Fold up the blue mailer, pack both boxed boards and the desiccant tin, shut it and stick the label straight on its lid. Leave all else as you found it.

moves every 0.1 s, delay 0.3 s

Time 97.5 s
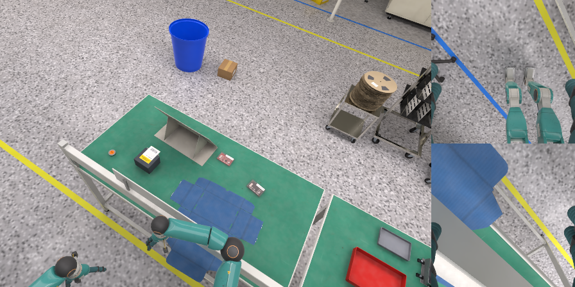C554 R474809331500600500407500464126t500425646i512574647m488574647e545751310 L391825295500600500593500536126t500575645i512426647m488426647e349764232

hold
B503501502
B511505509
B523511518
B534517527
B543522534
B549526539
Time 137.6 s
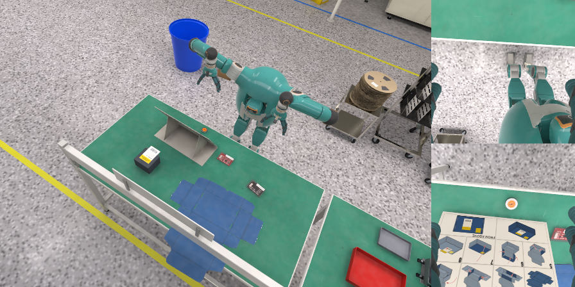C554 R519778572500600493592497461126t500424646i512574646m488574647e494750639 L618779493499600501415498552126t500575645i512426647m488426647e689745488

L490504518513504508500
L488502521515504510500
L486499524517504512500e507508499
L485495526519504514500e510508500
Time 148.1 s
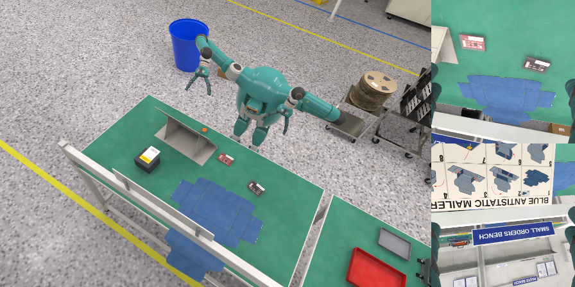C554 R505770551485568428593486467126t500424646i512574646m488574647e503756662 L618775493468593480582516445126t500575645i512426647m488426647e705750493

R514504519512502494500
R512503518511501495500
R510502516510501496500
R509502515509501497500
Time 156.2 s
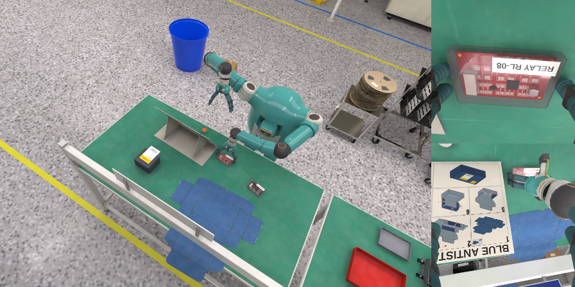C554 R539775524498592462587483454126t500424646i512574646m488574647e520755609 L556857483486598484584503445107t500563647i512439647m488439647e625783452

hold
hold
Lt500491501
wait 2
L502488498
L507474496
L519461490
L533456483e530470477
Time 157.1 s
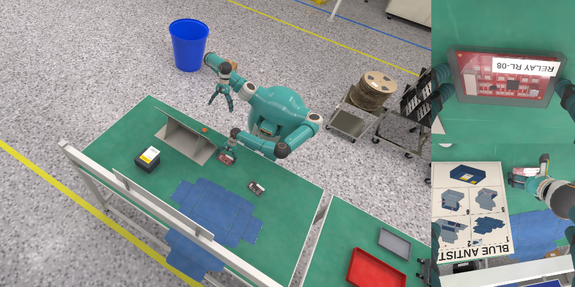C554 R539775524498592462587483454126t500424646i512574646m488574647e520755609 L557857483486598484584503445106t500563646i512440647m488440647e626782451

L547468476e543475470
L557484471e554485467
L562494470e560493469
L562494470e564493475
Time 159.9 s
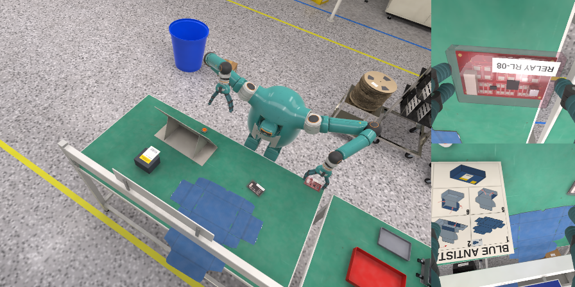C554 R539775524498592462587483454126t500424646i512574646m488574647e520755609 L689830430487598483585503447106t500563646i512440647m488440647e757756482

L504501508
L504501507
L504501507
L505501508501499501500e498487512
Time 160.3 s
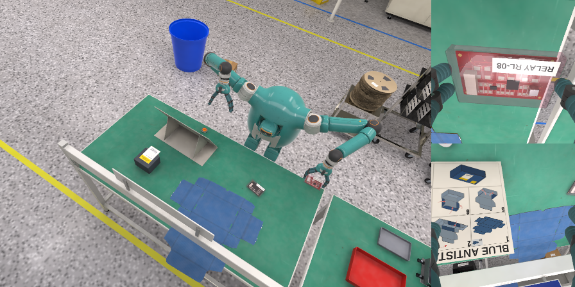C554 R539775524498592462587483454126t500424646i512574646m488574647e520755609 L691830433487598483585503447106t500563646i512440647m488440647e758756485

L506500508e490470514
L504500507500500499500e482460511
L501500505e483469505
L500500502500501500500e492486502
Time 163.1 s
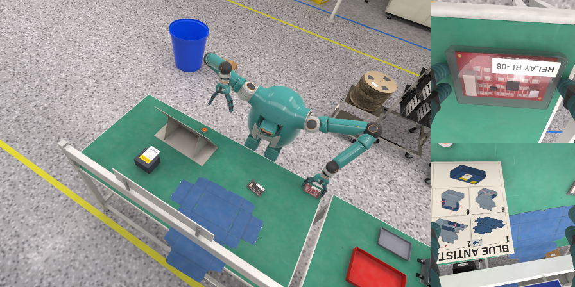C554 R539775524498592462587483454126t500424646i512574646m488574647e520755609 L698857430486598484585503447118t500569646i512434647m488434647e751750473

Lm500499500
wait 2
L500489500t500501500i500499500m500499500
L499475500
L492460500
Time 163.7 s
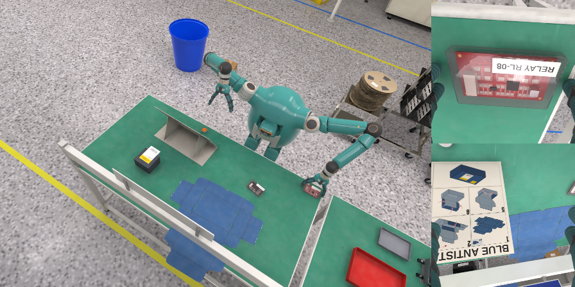C554 R539775524498592462587483454126t500424646i512574646m488574647e520755609 L698857430486598484585503447126t500572646i512429647m488429647e751750473

L481453500500501500500
L461468500500503500500
L443489500500504500500
L434500499501504500500
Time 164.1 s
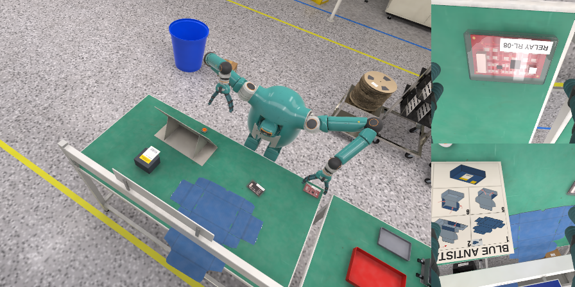C554 R539775524498592462587483454126t500424646i512574646m488574647e520755609 L694842431486598484585503447126t500573646i512428647m488428647e752745481

L434501498500504500500
L434501499500504500500e466550435
L434502500500503501500
L433501500499504501500
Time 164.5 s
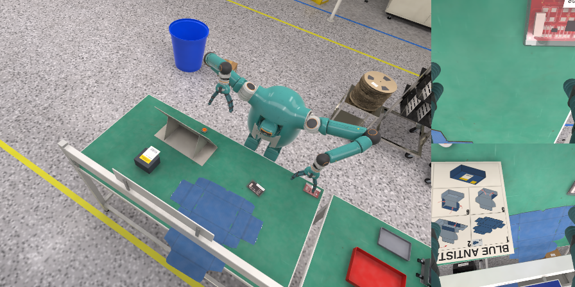C554 R539775524498592462587483454126t500424646i512574646m488574647e520755609 L668839431486598485581503442126t500573646i512428647m488428647e746761458

L433502500500504500500
L433501500500504500500
L434502501500504500500
L436504501500504501500
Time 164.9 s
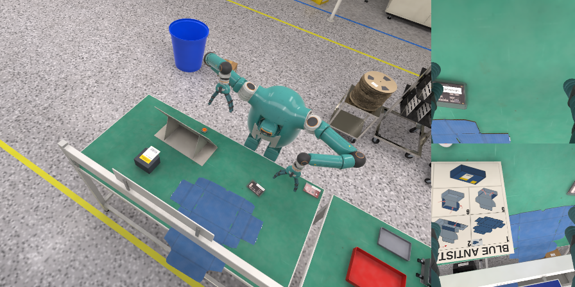C554 R539775524498592462587483454126t500424646i512574646m488574647e520755609 L639839431485598486578503437126t500573646i512428647m488428647e722780435

L441508500500504501500e441512488
L460520498
L481528496499501501500
L495521497
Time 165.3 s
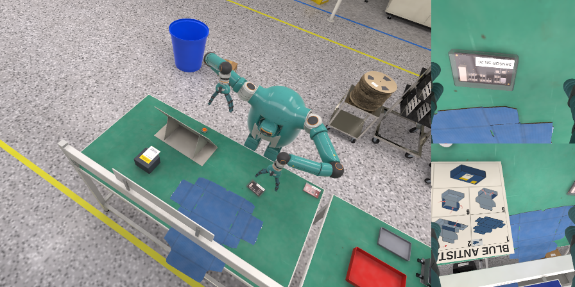C554 R539775524498592462587483454126t500424646i512574646m488574647e520755609 L611841432484598487574503433126t500573646i512428647m488428647e694788426

hold
hold
hold
L497507497
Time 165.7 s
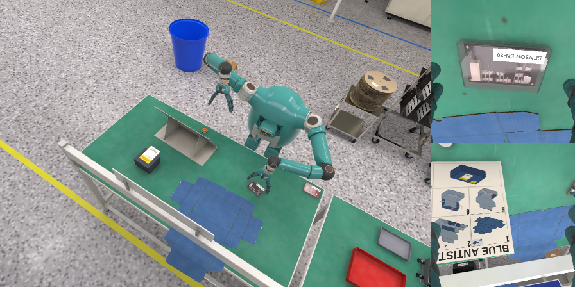C554 R539775524498592462587483454126t500424646i512574646m488574647e520755609 L606849431483598486574503432126t500573646i512428647m488428647e689792426

L494513495500501500500
L495514496
L498511499
L500510500500500500500
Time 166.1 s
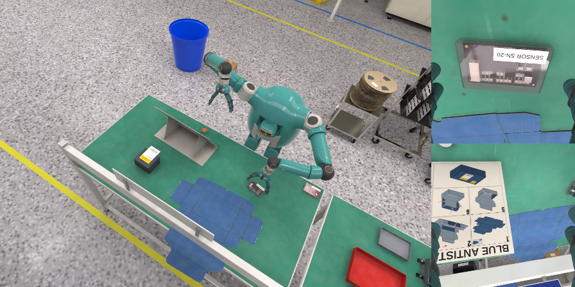C554 R539775524498592462587483454126t500424646i512574646m488574647e520755609 L605852430483598487573503432126t500573646i512428647m488428647e688794426

L500509500
L500505500
L500502500
hold
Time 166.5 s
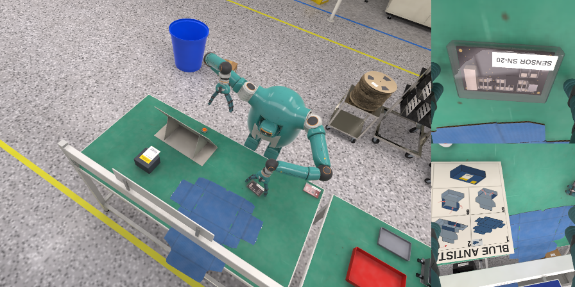C554 R539775524498592462587483454126t500424646i512574646m488574647e520755609 L604856430483598487573503432126t500573646i512428647m488428647e688796427

hold
Lt500496500i500503500m500504500
Lt500488500i500511500m500511500
Lm500511500
Lt500491499i500510499m500510499
Li500503499m500503499
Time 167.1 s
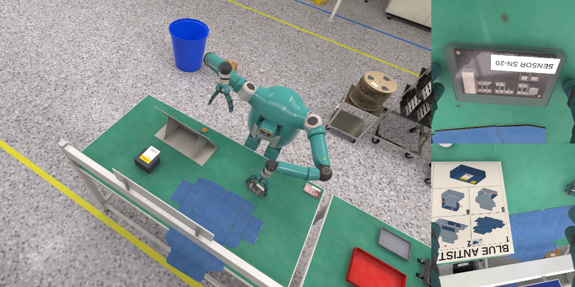C554 R539775524498592462587483454126t500424646i512574646m488574647e520755609 L604857430483598487573503432119t500568646i512433647m488433647e688797427

Lt500503501i500499500m500500501
Lt500499502i500501501m500502501
Lt500494503i500505502m500506502
Lt500490501i500509501m500510501
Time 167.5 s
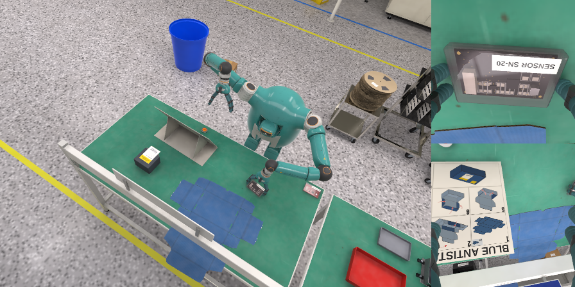C554 R539775524498592462587483454126t500424646i512574646m488574647e520755609 L604857430483598487573503432109t500564645i512438646m488438646e688797427

hold
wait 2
Lm500507501
hold
hold
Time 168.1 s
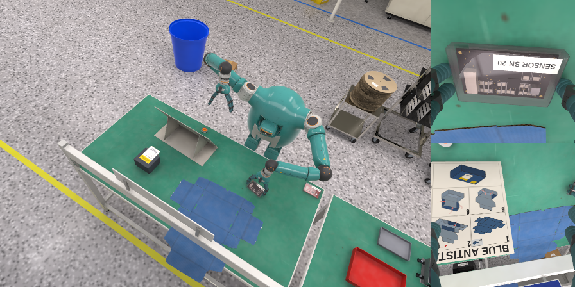C554 R539775524498592462587483454126t500424646i512574646m488574647e520755609 L604857430483598487573503432106t500564646i512441647m488441647e688797427

L500489500
L501476500
L505460496
L514453490500499500500
L530467479500497500500
L545488469500496499500
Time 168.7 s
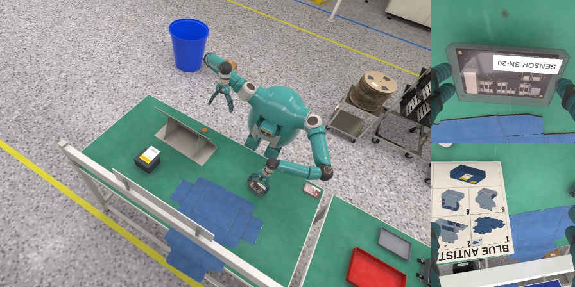C554 R539775524498592462587483454126t500424646i512574646m488574647e520755609 L605847429483598487573503432106t500564646i512441647m488441647e689792426

L551499464501495499500e547489510
L551500463500495500500e547488514
L551501463500496500500e543489516
L551501464500496500500e537489516
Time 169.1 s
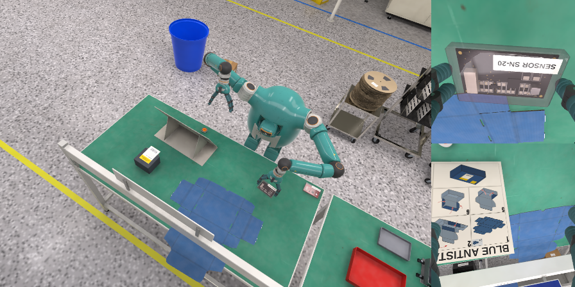C554 R539775524498592462587483454126t500424646i512574646m488574647e520755609 L622839416485598486577503436106t500564646i512441647m488441647e706785428

L551502464500495500500
L551501464500495500500
L552500463499495499500
L550503465499496499500
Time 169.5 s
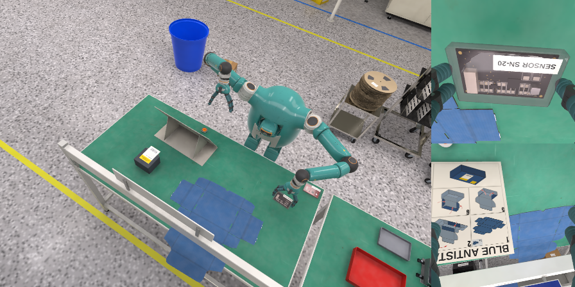C554 R539775524498592462587483454126t500424646i512574646m488574647e520755609 L644839400485598485581503441106t500564646i512441647m488441647e723780435

L541514471500497500500
L530526479500497500500
L516534488
L504534496
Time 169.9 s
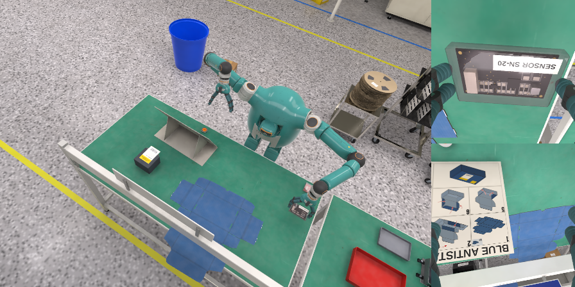C554 R539775524498592462587483454126t500424646i512574646m488574647e520755609 L665842385486598484584503446106t500564646i512441647m488441647e731778440

L500526500
L500516501
L499507501
hold
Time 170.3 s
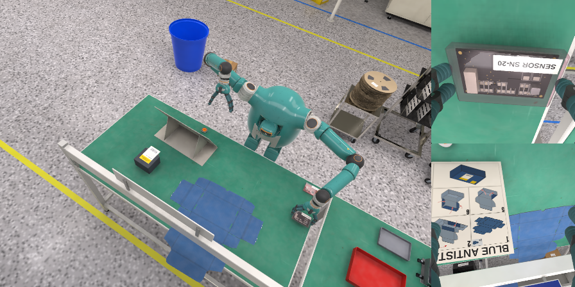C554 R539775524498592462587483454126t500424646i512574646m488574647e520755609 L669855381487598484585503447106t500564646i512441647m488441647e731783440

L500500500
hold
Lt500493501i500504500m500505500
Lt500498500i500501500m500502500
Lt500501500i500499500m500499500
Lt500502500i500498500m500498500
Lt500503500i500497500m500497500
Lt500504500i500496500m500496500
Lt500505500i500493500m500493500
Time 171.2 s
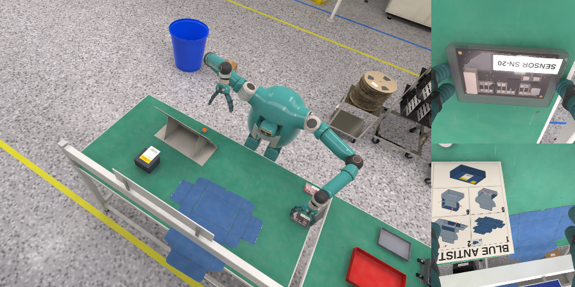C554 R539775524498592462587483454126t500424646i512574646m488574647e520755609 L669857382487598484585503448110t500566645i512439647m488439647e731784440

Lt500503500
hold
hold
hold
hold
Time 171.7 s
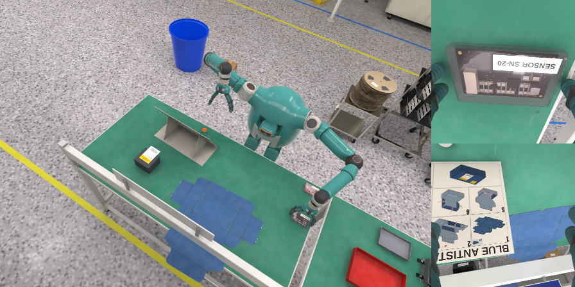C554 R539775524498592462587483454126t500424646i512574646m488574647e520755609 L669857382487598484585503448122t500571645i512431647m488431647e731784440

hold
Rt500500499
Rt500496497i500505498m500504498
Rt500487491i500514493m500514492
Rt500478485i500523487m500523486
Rt500478483i500523485m500523484
Ri500516488m500516488
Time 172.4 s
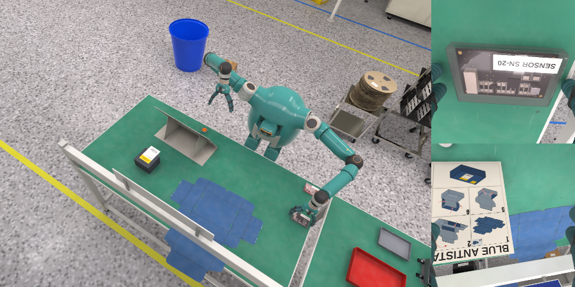C554 R539775524498592462587483454126t500420643i512579644m488579645e520755609 L669857382487598484585503448122t500571645i512431647m488431647e731784440

hold
hold
hold
R511510478501500501500 L500499500
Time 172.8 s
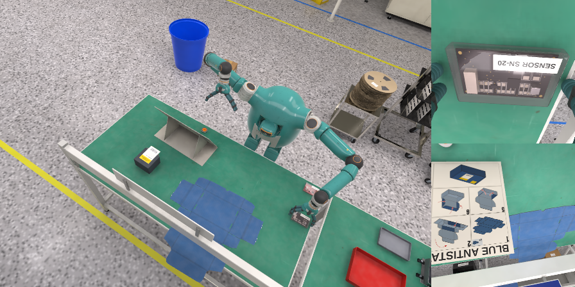C554 R539775524498592462587483454126t500399627i512601630m488601630e520755609 L669857382487598484585503448122t500571645i512431647m488431647e731784440

R522520456 L500497500
R526524446501500502500 L500498499
R526524447501500502500 L500497499
R526523449e489502428 L500496500
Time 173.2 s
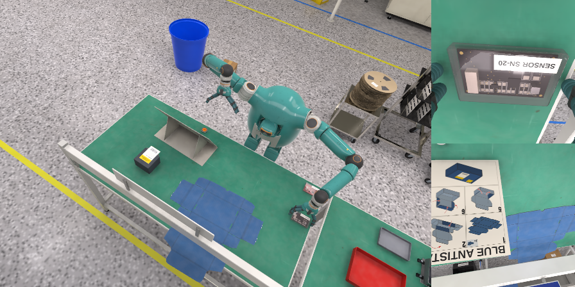C554 R543779514497593463587484454126t500398626i512602628m488601629e514754597 L669856382487598483585503448122t500571645i512431647m488431647e731784440

R526523450501500501500e497502430 L500496500
R526524449501500502500e503504431 L500496500
R524525447500499502500e510507433 L500496500
R519525446500499502500e512511441 L500492500
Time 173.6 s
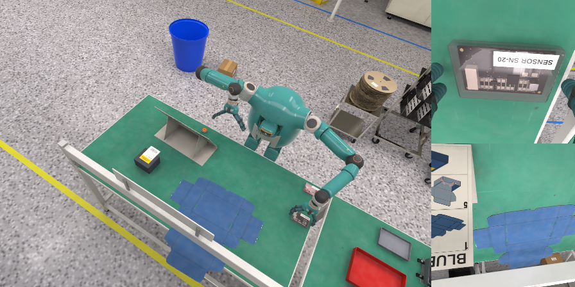C554 R554789492495594465588487454126t500398626i512602628m488601629e508754565 L669855381487598483585503448122t500571645i512431647m488431647e732783440

R511526447501500502500e514513449 L500490500
R501528447e514515458 L500488500
R493529446500500501500 L500488500
R489530446500499502500 L500489500
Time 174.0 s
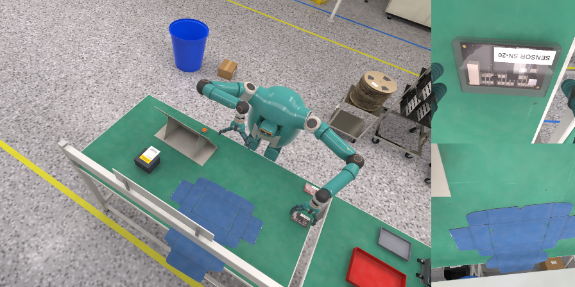C554 R562800468493594467588491454126t500398626i512602628m488601629e513759537 L669852381487598484585503447122t500571645i512431647m488431647e732782440

R488528447500499502500 L500487500e500491501
R487529447501500502500 L500488500
R487529446 L499488500
R487530446501500501500 L500490500
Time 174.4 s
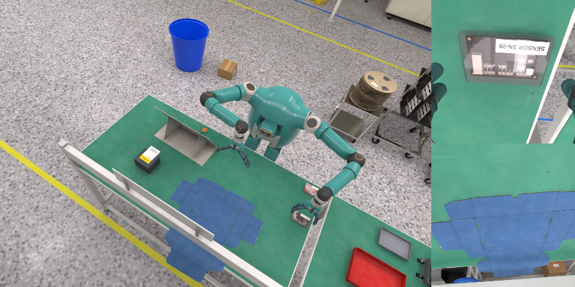C554 R558813444491595469589493454126t500398626i512603628m488601629e519767522 L669847381487598484585503448122t500571645i512431647m488431647e732779441

R487527447500499502500 L500489500
R488525453500499502500 L500489500
R489522458 L500490500
R491517466500500501500 L500492500
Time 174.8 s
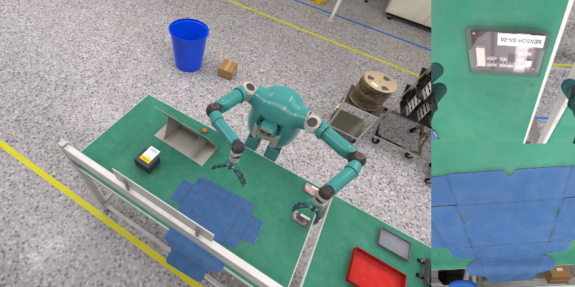C554 R552826421489595471589496454126t500398626i512603628m488601629e532775507 L669842381487598484585503447122t500571645i512431647m488431647e732777441

R494509482
hold
R497499500
hold
